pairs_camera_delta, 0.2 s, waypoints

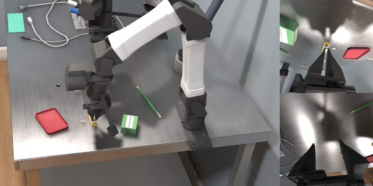R -82 -160 1571, -6 79 62, 22 61 -76, 75. L -135 73 1377, -24 42 88, -95 10 -31, 9. Camera 939, 9 -79 -61

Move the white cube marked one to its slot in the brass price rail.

R: position x=+0 y=+0 z=+0 | L: position x=-1 y=-8 z=-3 rotation rx=+0.1 ry=-1.3 rz=+1.3 grip=-9
